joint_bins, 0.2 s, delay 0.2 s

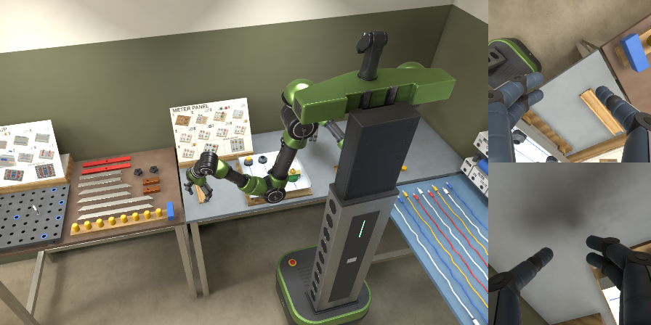R joints -27 6 112 -28 -89 -138, 500 -61 115, 0 2 -100, -93 36 0, 40, tips 0 -29 146, 12 28 147, -12 28 146. L joints 86 8 126 24 -100 153, 152 635 200, 0 0 -100, 67 74 0, 64, tips 0 41 145, 12 -40 146, -12 -40 146. Torso joints 658. Base. Camera -975 705 1423, 71 -18 -68, -26 -97 -2

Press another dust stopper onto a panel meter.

154 117 138 130 130 125 80 128 128 128 128 128 128 128 128 128 128 128 128 128 128 128 129 128 128 128 128 128 128 128 128 128 128 128 128 128
